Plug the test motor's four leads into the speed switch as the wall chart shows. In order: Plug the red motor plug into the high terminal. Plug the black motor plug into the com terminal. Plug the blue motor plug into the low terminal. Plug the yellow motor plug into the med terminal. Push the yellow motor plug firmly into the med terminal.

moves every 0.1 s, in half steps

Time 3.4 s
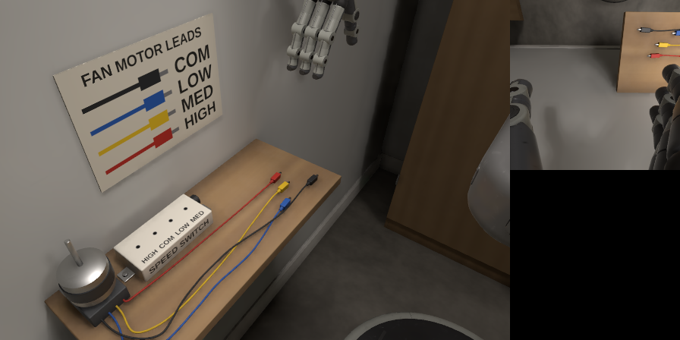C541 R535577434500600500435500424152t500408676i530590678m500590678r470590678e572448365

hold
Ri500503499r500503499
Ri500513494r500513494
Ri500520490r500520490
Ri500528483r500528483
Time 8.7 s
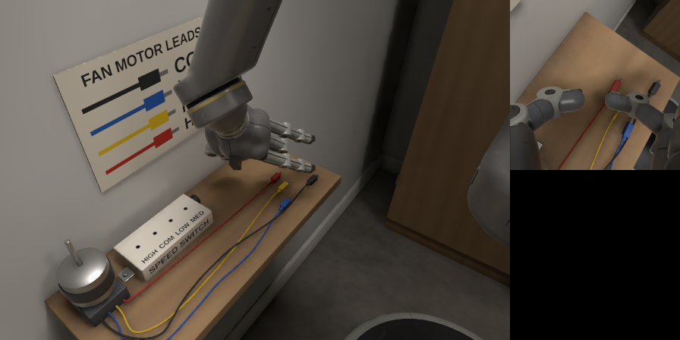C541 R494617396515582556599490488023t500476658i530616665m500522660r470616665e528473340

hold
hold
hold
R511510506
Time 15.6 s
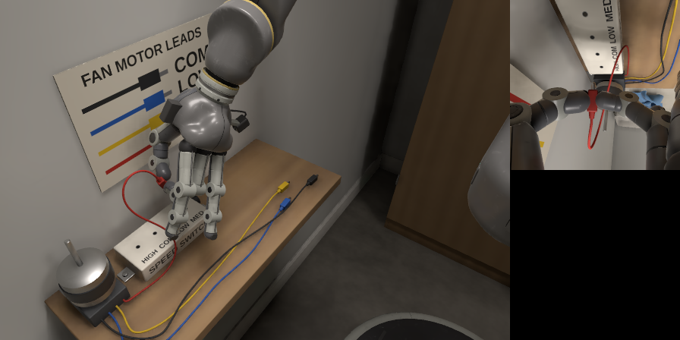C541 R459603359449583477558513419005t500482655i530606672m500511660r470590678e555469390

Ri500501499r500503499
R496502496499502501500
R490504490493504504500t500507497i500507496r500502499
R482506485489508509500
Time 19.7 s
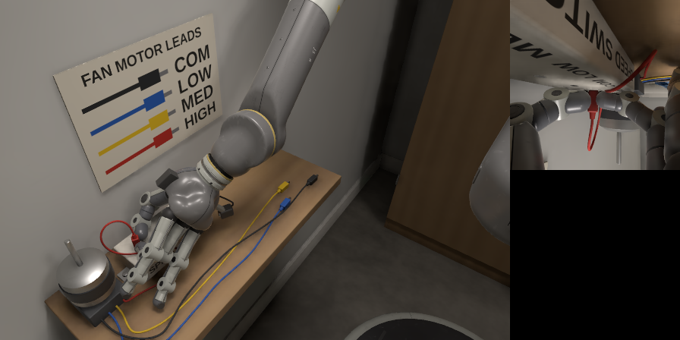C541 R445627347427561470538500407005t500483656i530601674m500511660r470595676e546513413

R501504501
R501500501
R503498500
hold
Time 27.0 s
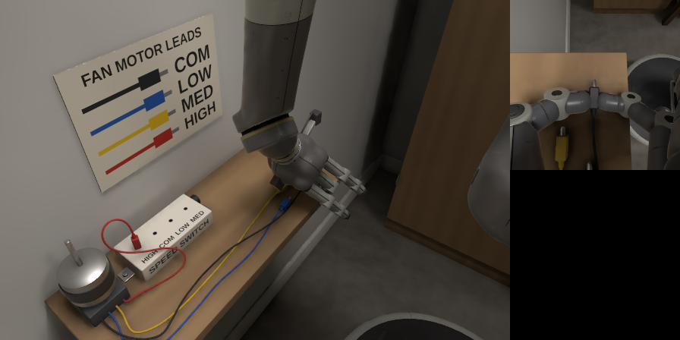C541 R526636398537582543576500434006t500484656i530601674m500513658r470596676e518488336

R494478492497502503500
R487466490493504510500t500515492i500497501m500475483r500497501
R476458487487504518500t500511494i500495502m500480487r500494503e543438525
R469456483483506523500t500508496i500494503m500484491r500493503e554432536
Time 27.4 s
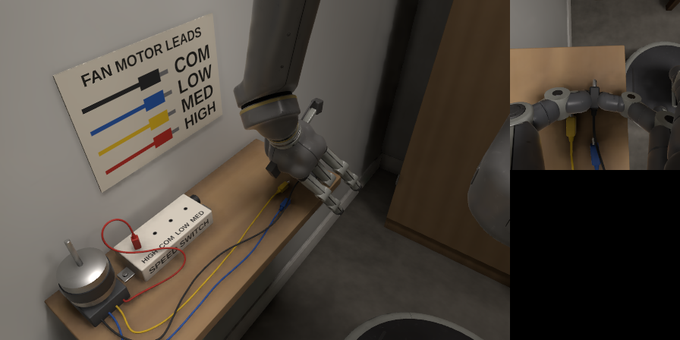C541 R522629395530588537574503432006t500484656i530597676m500513658r470592678e523479339

R459456479480508526500t500506497i500495502m500487493r500497501e560434548
R453458476479510527500t500508496i500497501m500486491r500501499e561438552
R448460473480510528500t500510495i500500499m500483489r500504498e558446552
R445464471480508528500t500512493i500501499m500480486r500504498e555456552
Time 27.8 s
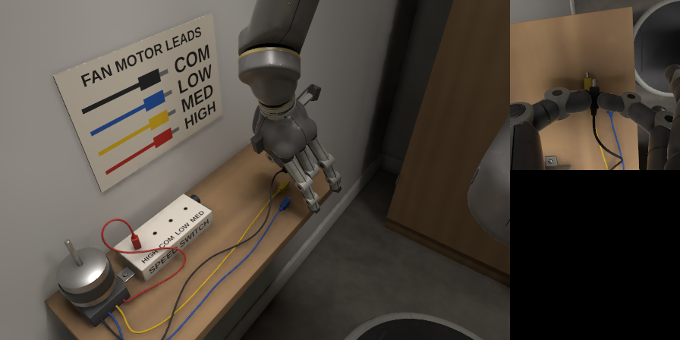C541 R511620389513597522568508427006t500484656i530593677m500513658r470592677e536465349

R440468469479508530500t500514492m500477484r500503499e553466552
R439472468478508528500t500516490i500501500m500474481e550474552
R438474466478508528500t500517489m500472479
R438476466479508530500
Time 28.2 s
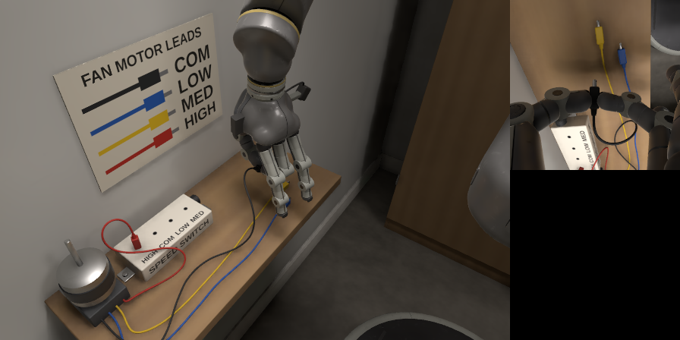C541 R497614381492599507561510421005t500484656i530594677m500513658r470594677e547459359

R435478466479510530500t500520489m500469478
R435482466479508530500
R435486466478508531500
R436490465476508530500
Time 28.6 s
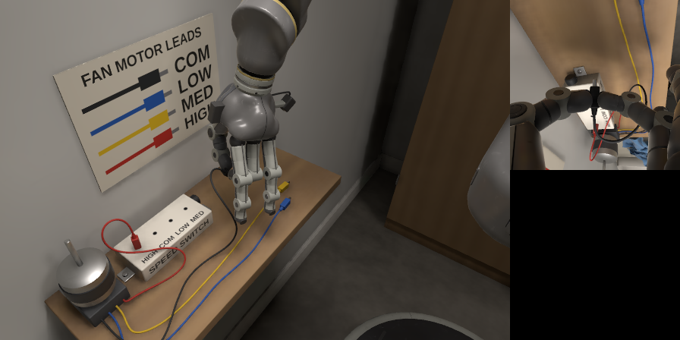C541 R482610374471595493553510416005t500485657i530594677m500513659r470594677e553459371

R436492465479508530500t500519487m500469475
R436494465478508531500
R438498464478508531500
R440500466478508531500
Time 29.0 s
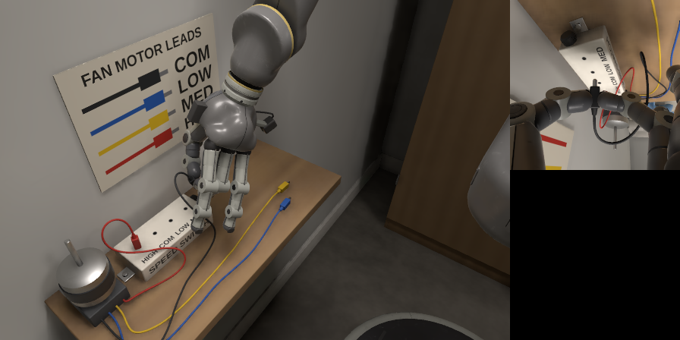C541 R468609366450585482545508411005t500485657i530594677m500513659r470594677e557467389

R442504465478508531500
R443510466478508531500
R449514469479508530500
R456518473479508530500
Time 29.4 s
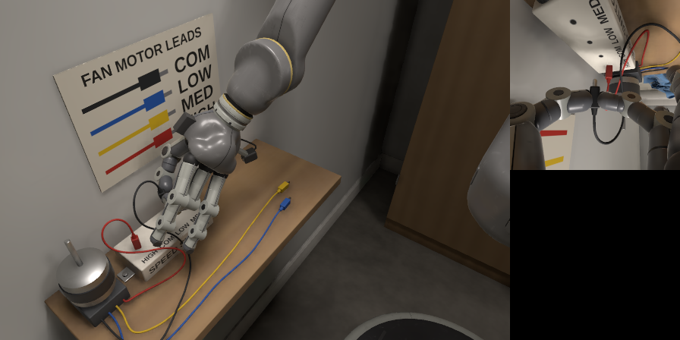C541 R455610359432569474538503408005t500485657i530594677m500513659r470594677e559486408

R467522476482508527500
R477522483486506520500
R484522485492502511500
R489522486496500507500t500518488m500470477
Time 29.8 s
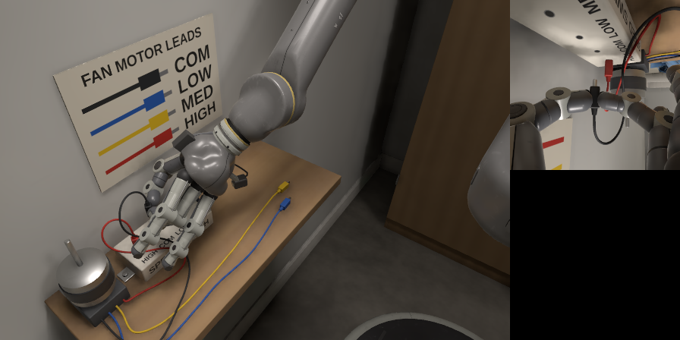C541 R450615355424558471535500406005t500485657i530594677m500513659r470594677e560506419

R496516493t500516490i500499500m500472480r500499500
R500506497t500513492i500496501m500477484r500495502
Rt500509495i500495502m500482488r500495502
Rt500508496i500498501m500484490r500498501
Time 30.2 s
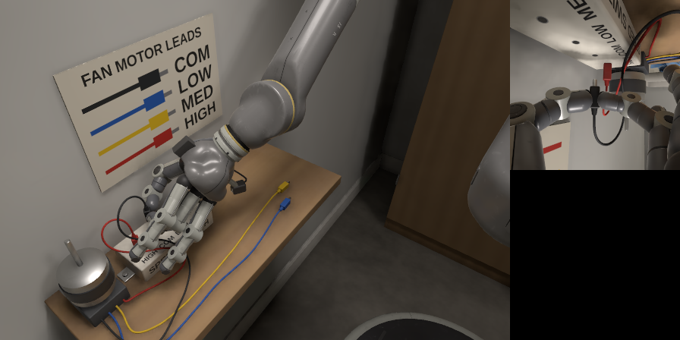C541 R450616355423557471535500406005t500484657i530590678m500513659r470590678e560509420

R500502500i500501500r500502499
R501514501499502499500i500503499
R503526503
R503530503499502499500i500502499r500502499
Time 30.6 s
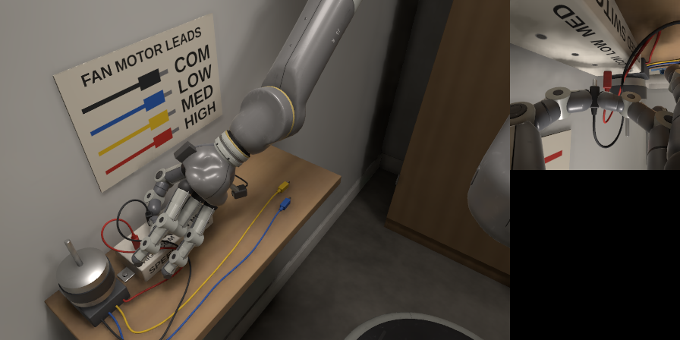C541 R450620355423558472534499406005t500484657i530593677m500513659r470592677e559512421

R501526501
R500520500
R500518500
R499516501
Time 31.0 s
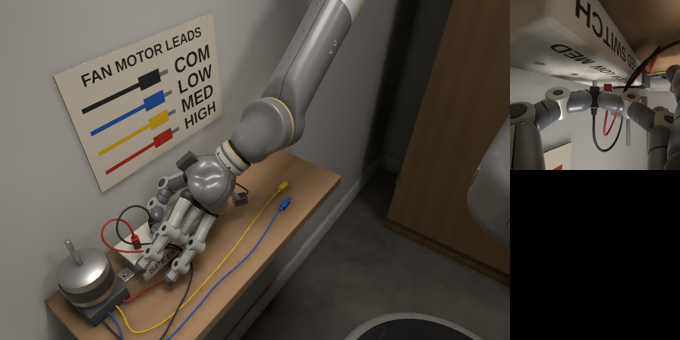C541 R450624355423558472534499406005t500484657i530593677m500513659r470593677e558516421

R499518499
R499522499t500510494i500501499m500481487r500501500
R497524500t500513493m500478485
R497520500t500516491m500476485
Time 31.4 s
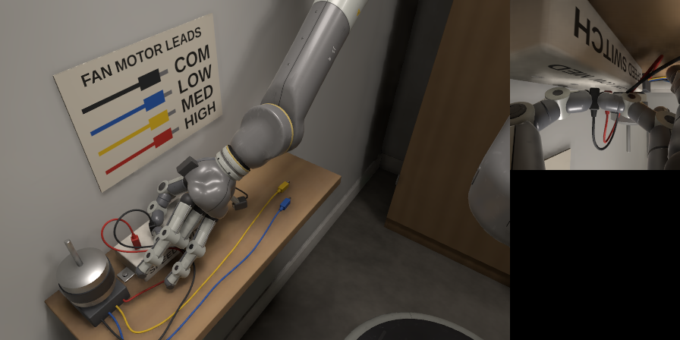C541 R450626355423557472534499406005t500484657i530594676m500513658r470594676e557519422

Rt500517490m500473483
Rt500519488m500471480
Rt500520487m500469479
R500508500
R503502500
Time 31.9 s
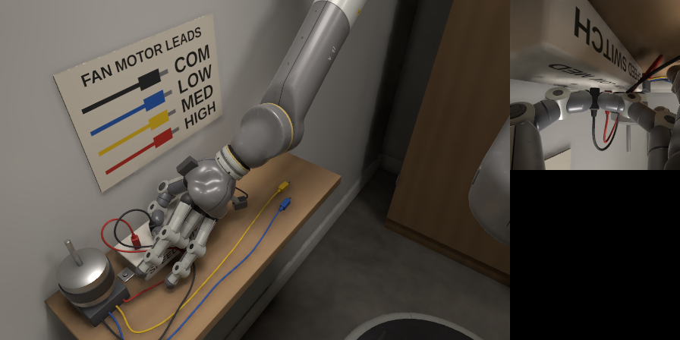C541 R450626355423558472534499406005t500484657i530594676m500513658r470594676e557518421

R503498500
R503494500
Rt500520488i500499501m500470479r500499500
Rt500517490i500498501m500474483r500498501
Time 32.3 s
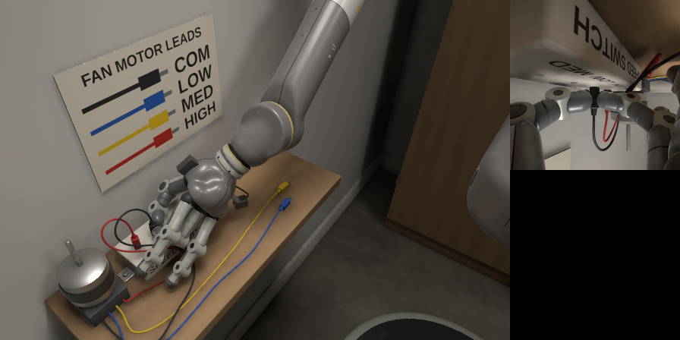C541 R450626355424558472534498406005t500484657i530594676m500513659r470594677e557517421

Rt500519489i500499501m500472481r500499500
Rt500521486m500469477
Ri500501500m500468476r500501499
Rt500515490i500509496m500476484r500509496
Rt500501497i500519490m500494494r500521489
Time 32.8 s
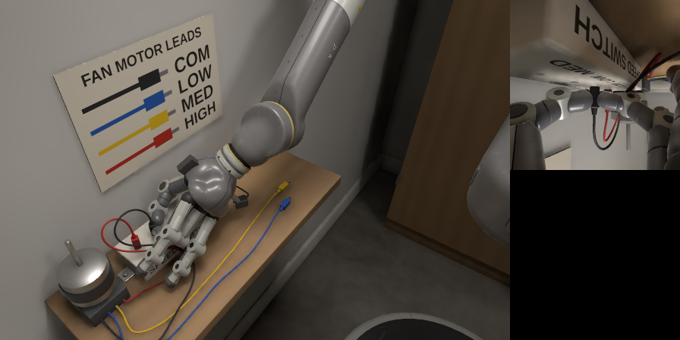C541 R450626355423558472534499406005t500485658i530596676m500513660r470595676e557517421

Rt500492501i500528482m500507500r500524486
Rt500490501i500521485m500510500r500519487
Rt500491501i500511492m500511501r500513489
Rt500495500i500505495m500506501
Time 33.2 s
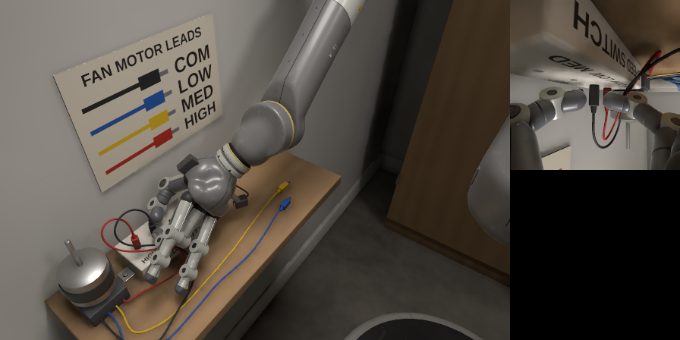C541 R450625355423558472534499406021t500476658i530622659m500521660r470620661e558517421

Rt500499499m500501500
R501500501i500502498m500499500
R507498504t500501500i500505496r500501500
R514496506e518500510
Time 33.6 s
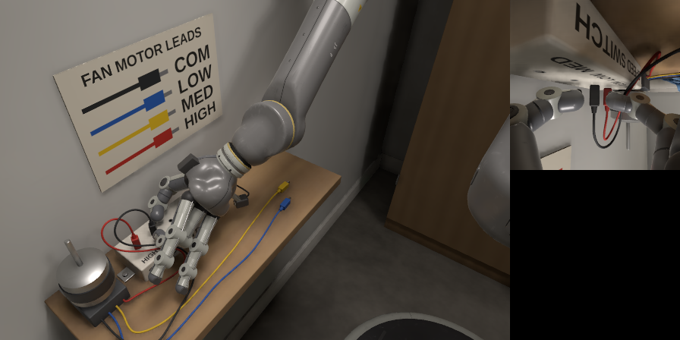C541 R451625355423558472534499406024t500475657i530622660m500523660r470625656e558517422

R521490507503498497500i500503497
R527484510506498494500
R527480510510494487500
R526480508515490479500
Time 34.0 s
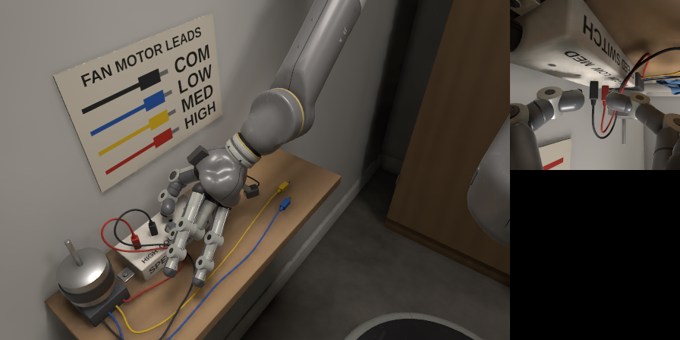C541 R457622357427563472536501407023t500476658i530625657m500522660r470625657e560507420

R526482508520490474500
R526480508522490472500
R530480510522488472500
R531480511522488472500
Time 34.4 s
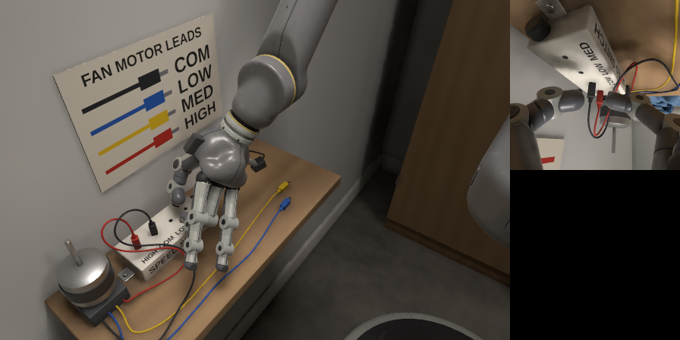C541 R463619360443579478545507411023t500476658i530625657m500522660r470625657e552482401

R534484511522490472500
R533484510522490472500
R535486510522488472500
R538488513524488470500
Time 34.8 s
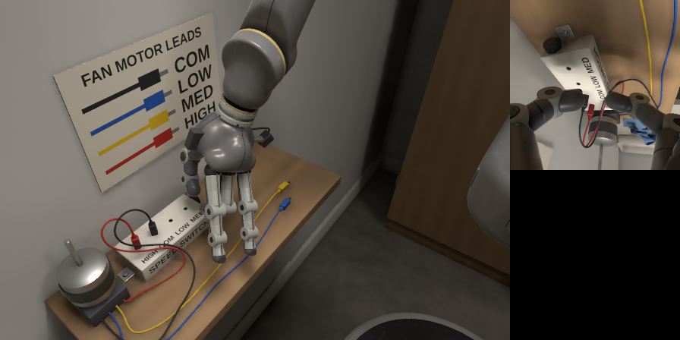C541 R472616362462592488554511417023t500476658i530625657m500522660r470625657e547467378

R540492514525490472500
R541494513524490473500
R544496512522490472500
R545498514524488470500
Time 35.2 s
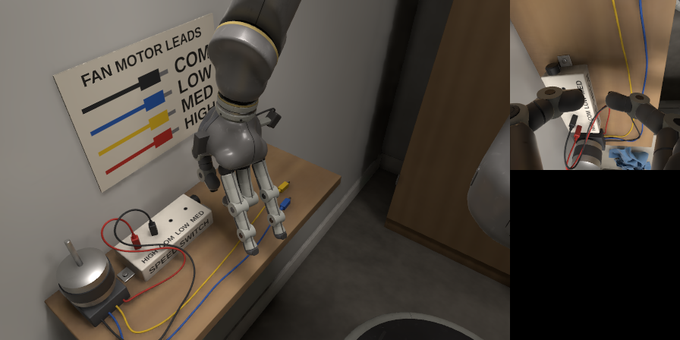C541 R482615365482598501563513424023t500476658i530625657m500522660r470625657e543461356

R545502514524488470500
R545506514525490472500
R545508514525490472500
R547508512524488470500
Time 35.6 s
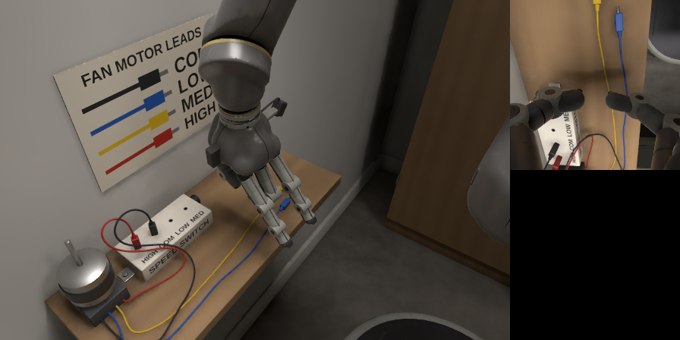C541 R492615369501599517572511432023t500476658i530625657m500522660r470625657e539462341

R545512514522488472500
R544516512524490473500
R540518511525490472500
R534520508524488473500
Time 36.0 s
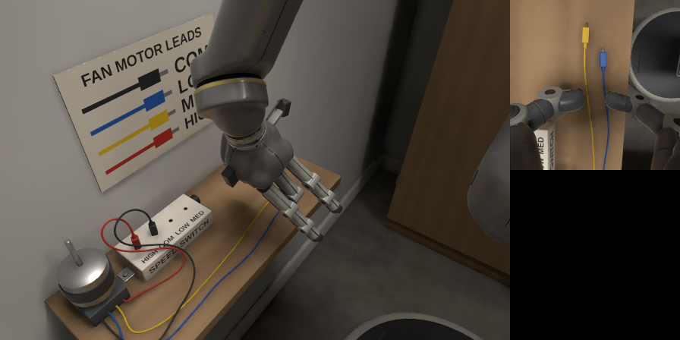C541 R502618372519592534579506440023t500476658i530625657m500522660r470625657e533468330

R524518507521490476500
R517516506517492480500
R507514501511494486500
R503510500510496490500
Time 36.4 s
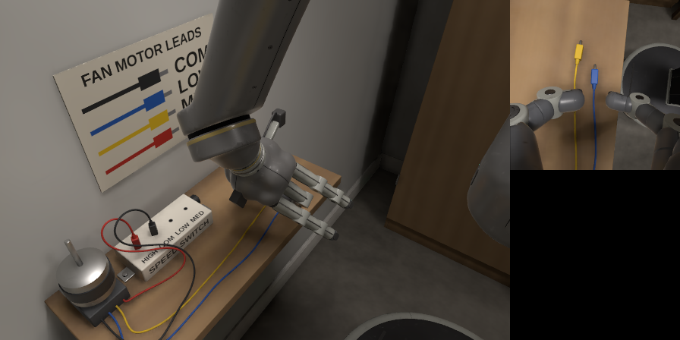C541 R506622373530584546584501445023t500476658i530625657m500522660r470625657e527476322

R500506500e490516479
hold
hold
hold
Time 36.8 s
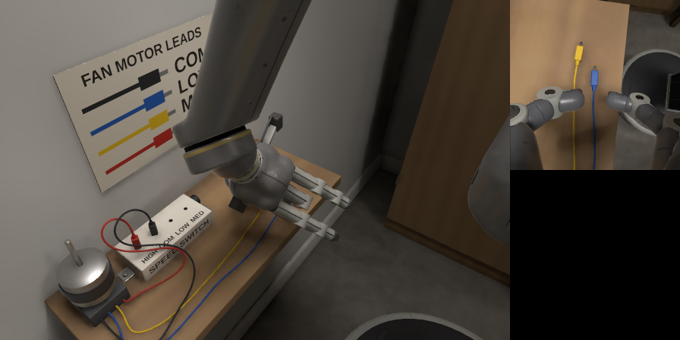C541 R506622373531582548584500446023t500476658i530625657m500522660r470625657e526478319

R507510507
R514522517
R516530524499500499500
R514536525
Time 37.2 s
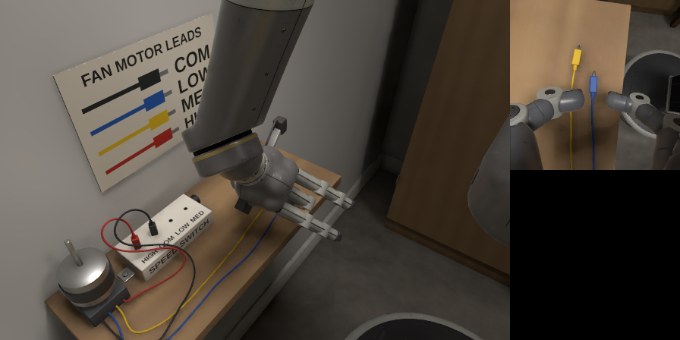C541 R509626376531582548584500446023t500476658i530625657m500522660r470625657e524481321

R513540521
R511538514
R507534507
R504528504
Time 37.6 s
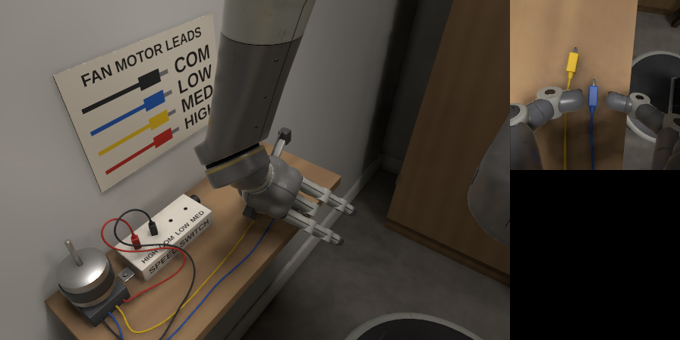C541 R511635380532582548584499446023t500476658i530625657m500522660r470625657e519487322

R500520503
R500512500
R501512499t500499501
Rt500501500i500497503m500496499r500498501
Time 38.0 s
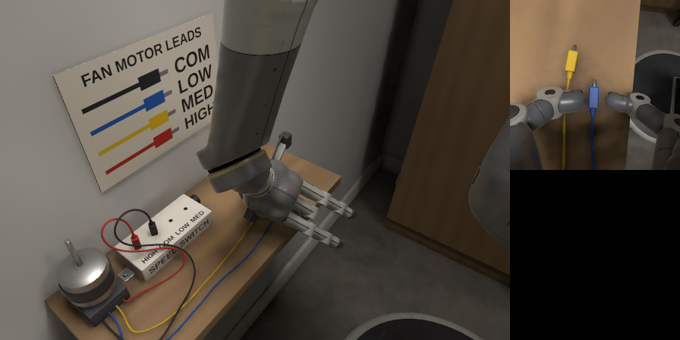C541 R511636380531582548584500446023t500476656i530625657m500522659r470625657e518489322

Rt500504499i500493506m500491497r500495505
Rt500507498i500493506m500487495r500493506
Ri500492506r500492506
Rt500497504i500505495m500507504r500504496
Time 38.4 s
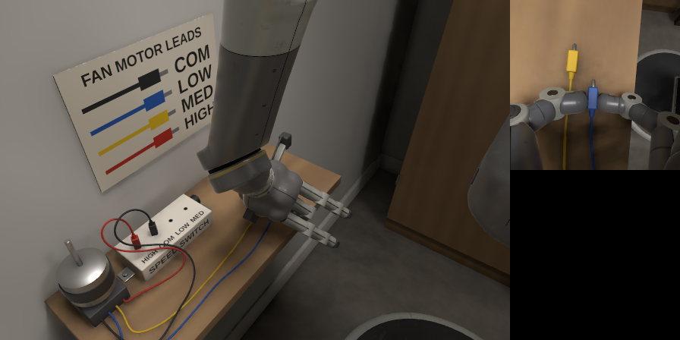C541 R511637380531582548584500446009t500480654i530617663m500512655r470618663e518489322

Rt500495505i500507494m500512506r500507494
R503508497t500494506m500513506
Rt500494505
Rt500493506m500509505
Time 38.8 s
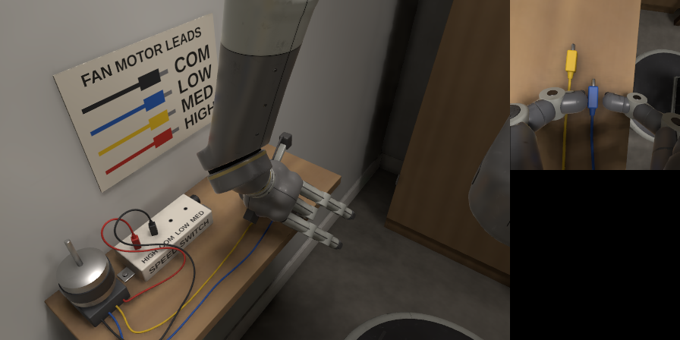C541 R511637380531582548584500446017t500479655i530624657m500519658r470625657e518489322

Rt500500505m500502504
Rt500503503m500498502
Rt500503502m500497502
Rt500503501m500496501
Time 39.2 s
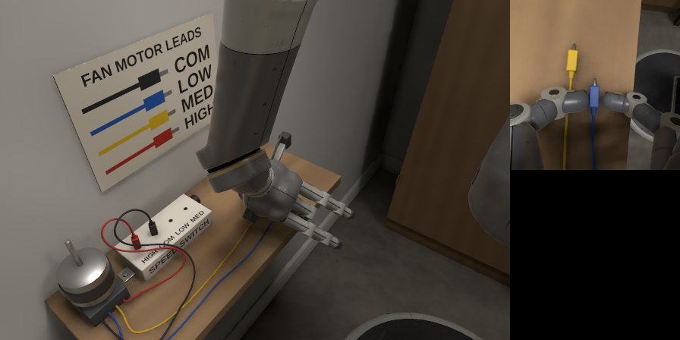C541 R511636380531582548584500446014t500481656i530625657m500518659r470625657e518488322

Rm500496501
Rm500496501
Rt500497501m500496501
Rt500497502m500496501
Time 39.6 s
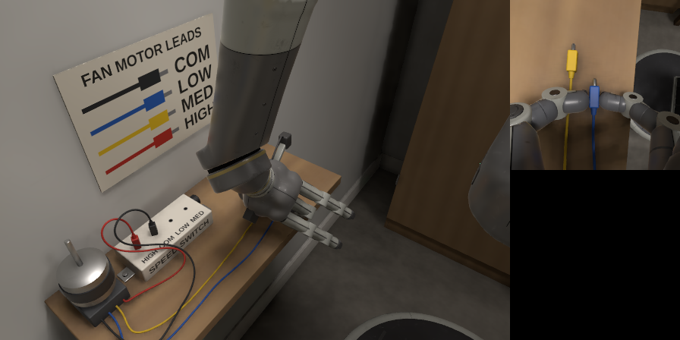C541 R511637380531582548584500446010t500481656i530625657m500514659r470625657e518488322

R503510500t500504499i500498502m500491496r500497502
Rt500513494i500493506m500480488r500493506
Rt500521489i500493506m500471479r500493506
Ri500492506r500492506
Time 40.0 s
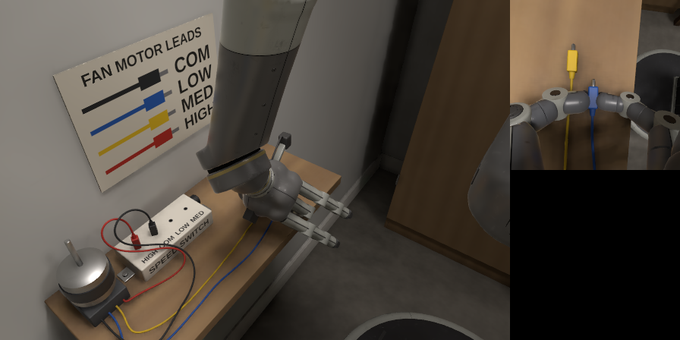C541 R511637380531582548584500446006t500482655i530619662m500512658r470618662e518489322

Ri500492506r500492506
Rt500520490i500492506r500492506
Ri500492505r500492505
Ri500492505m500471479r500492505
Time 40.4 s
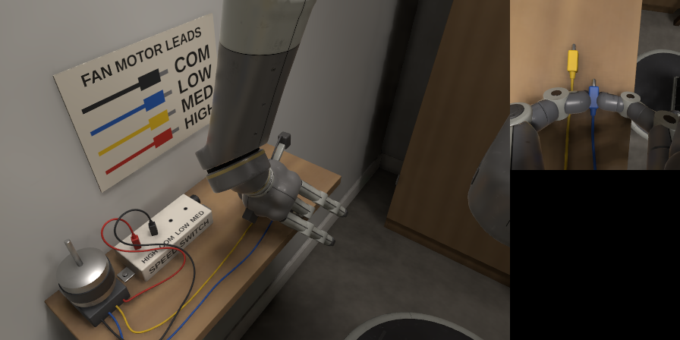C541 R510637380531582548584500446006t500483655i530608669m500512658r470608670e518489323

R504508499i500492505m500470479r500492505
R503500497i500492505r500492505
R501492496500502500500
R496478496497502503500t500520488i500496502m500469477
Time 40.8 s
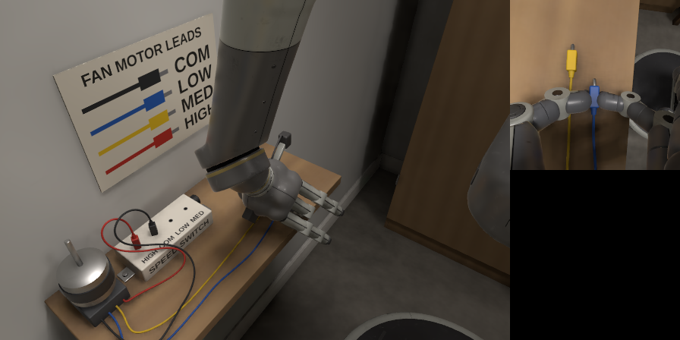C541 R510635379531582547584500445005t500484656i530600674m500512659r470600675e519488323

R490466496493504510500t500518490i500497501m500472480r500498501e523460511
R484460496489508517500t500515493i500495502m500476485r500496502
R479458493483512523500t500511495i500493503m500480489r500495502
R472456492480512526500t500509496m500484491r500497501
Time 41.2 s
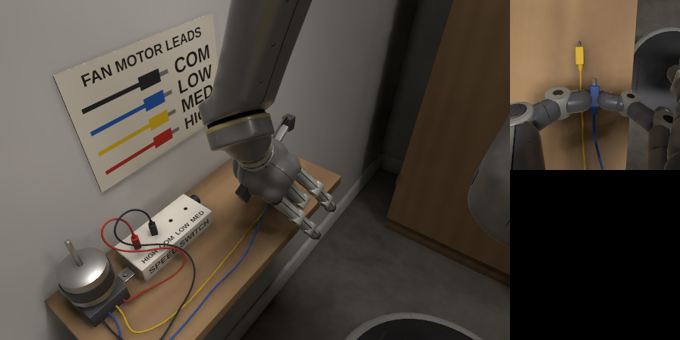C541 R506627378522590537579506439005t500484657i530594677m500513660r470595677e525477328

R466456492480512528500t500511494i500497501m500480488
R462462490480514528500r500499500
R462466490480514528500
R460468492479514530500t500513492i500501499m500477485
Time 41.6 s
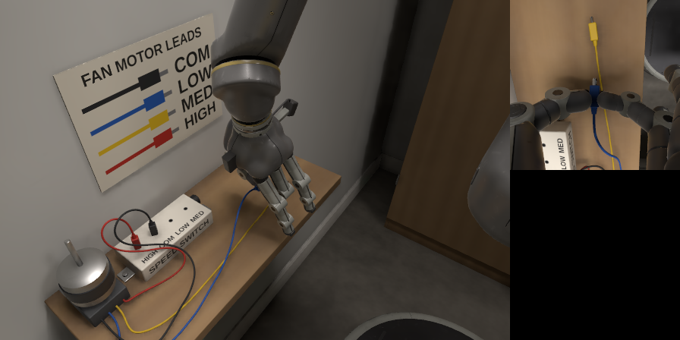C541 R497619375504597522570513430005t500484657i530592677m500513660r470594677e536465340

R458470492478512528500t500515491i500502499m500474483
R456474490478512528500t500517489m500472480
R456476490479514530500t500519488m500469477
R456478490479514530500t500520487m500468476
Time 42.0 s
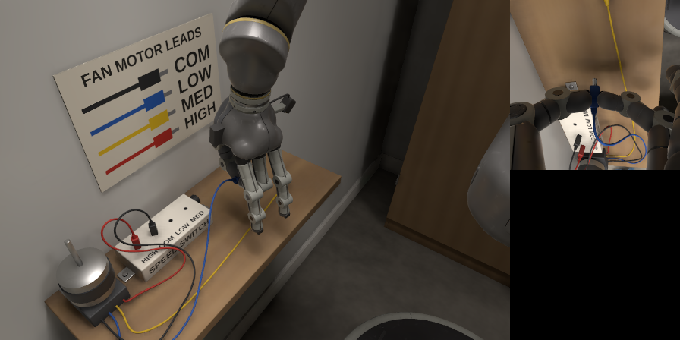C541 R487613373484598508559516421005t500484657i530594677m500513660r470594677e545459353

R455482489479512530500
R455486489479512530500r500501499
R455488489479512530500
R456492488479512530500
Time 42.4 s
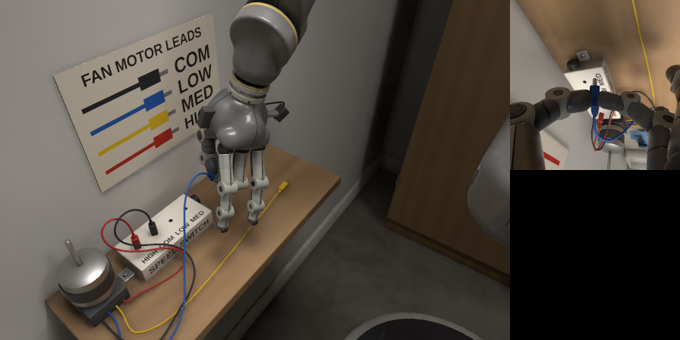C541 R477609370463593496548516414005t500484657i530594677m500513660r470594676e551459368

R456494488479512530500
R456498488478512531500
R457502486478512531500
R459506485478512531500e525572612
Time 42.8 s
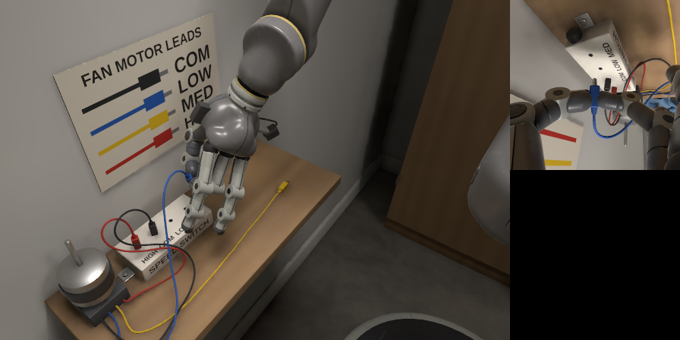C541 R467609367443581488536511407005t500484657i530594677m500513660r470595676e556467388

R460510483478512531500e522586612
R463514486479512530500e519598606
R466518486479512530500e519608597
R473520487482512527500e516608583
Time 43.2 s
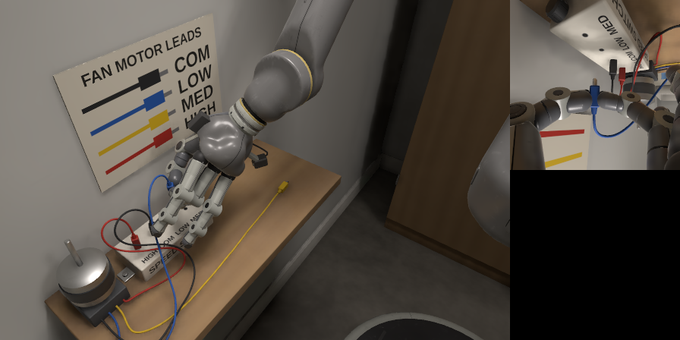C541 R458611364426565483525504403005t500484657i530594677m500513660r470595676e560486409

R482522487485508521500e513598564
R489524489490504513500e504574541
R493524490496502507500
R494516492t500517489i500499500m500471479r500498501
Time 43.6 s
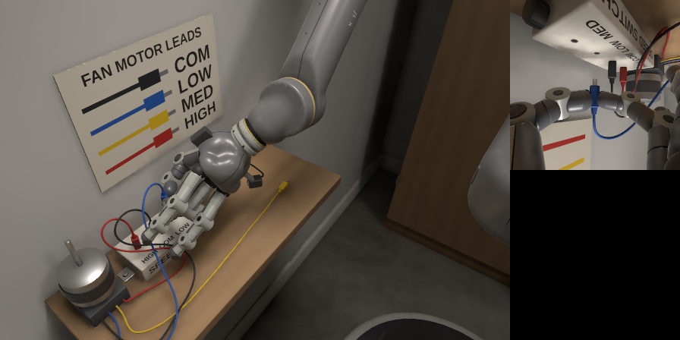C541 R456615363420558483521500402005t500484657i530594677m500513660r470595676e560501418

Rt500514492i500495502m500475484r500494503
Rt500511494i500493503m500480488r500492503
Rt500509495i500497501m500484490r500497501
Ri500501499r500502499
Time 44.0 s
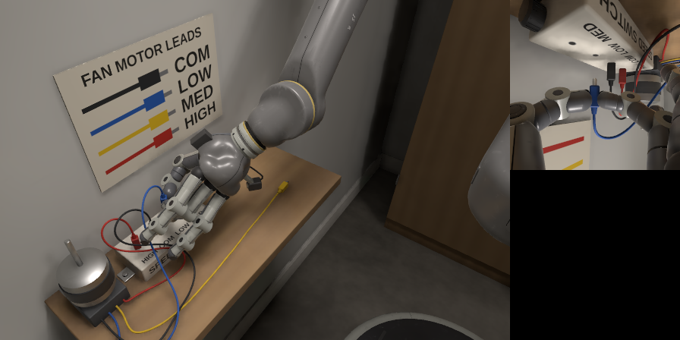C541 R455616362420557482521500402005t500484657i530588679m500513660r470588678e560503418

R501512501497502500500i500504498r500504498
R504526504
R504528504497502500500i500503499r500503499
R503524500
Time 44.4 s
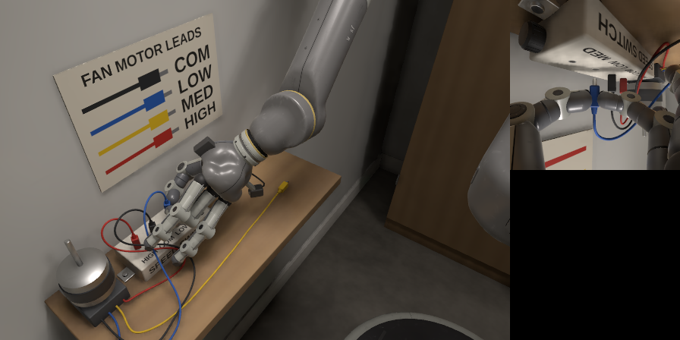C541 R456621363420557482520498402005t500484657i530592677m500513660r470593677e560507420

R500520497
R499518499
R499518501
R500520500
